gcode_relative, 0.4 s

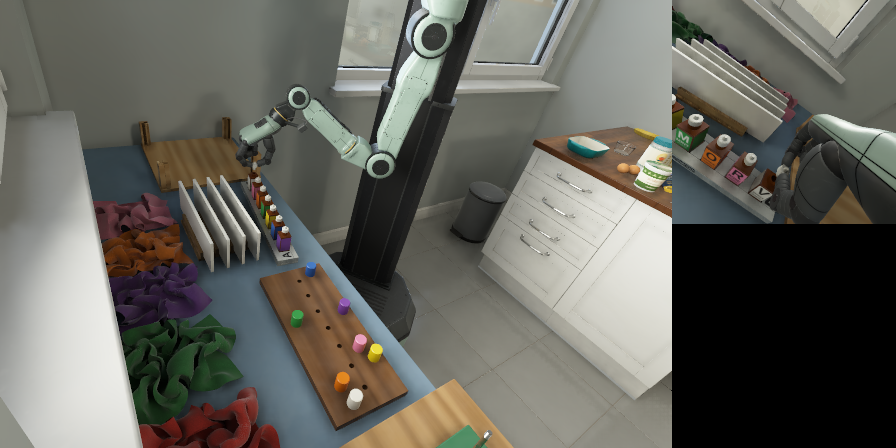R 311 -399 103, 3 -4 -100, 73 -68 5, 5, tips 22 38 128, 25 70 131, 8 54 76, -14 51 68. Base. Camera 1262 152 709, -79 -20 -58, -36 92 17

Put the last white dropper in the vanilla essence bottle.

G91 G1 X-0.7 Y-1.2 Z-5.3 A-0.2 B-0.1 C-0.1 S0.6
